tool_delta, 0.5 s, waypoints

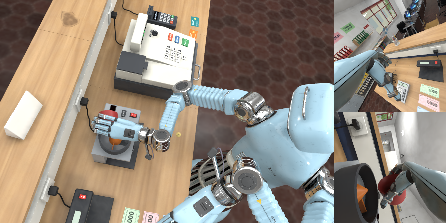R -78 1021 417, -33 71 62, -93 -34 -10, 93, tips 16 33 129, 25 142 127, 6 142 127, -11 142 122, -27 136 106. L 143 748 47, 0 100 0, 81 0 59, 108, tips 16 -23 126, 25 -155 127, 7 -155 127, -11 -156 122, -28 -156 103. Camera 1256, 15 89 44, 99 -16 0

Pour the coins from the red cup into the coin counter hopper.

R508500494496476493485t500511501i499489501m500493501r500498501l500501500 L500500500
